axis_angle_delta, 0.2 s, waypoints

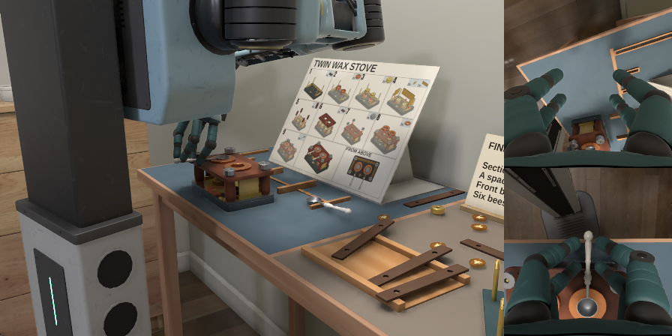R 199 115 910, -40 7 -91, 23 97 -3, 16, tips 18 -16 131, 19 16 131, -19 17 131, -19 -17 131. L 404 317 951, 0 0 -100, 84 -54 0, 59, tips 18 38 131, 19 -38 131, -19 -38 131, -19 38 131. Base. Camera -441 -746 1179, 66 70 -27, 72 -70 -3

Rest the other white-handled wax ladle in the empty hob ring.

right position: 0.5 -0.5 2.5; rotation: -0.01 0.01 -1.00 6.0; gripper: 1.8; thumb: 0.0 0.0 0.0; index: 0.0 0.1 0.0; middle: 0.0 0.1 0.0; ring: 0.0 -0.1 0.0
left position: 0.0 0.0 0.0; rotation: 0.98 -0.18 -0.01 0.1; thumb: 0.0 0.0 0.0; index: 0.0 0.0 0.0; middle: 0.0 0.0 0.0; ring: 0.0 0.0 0.0
base: 0.0 0.0 0.0
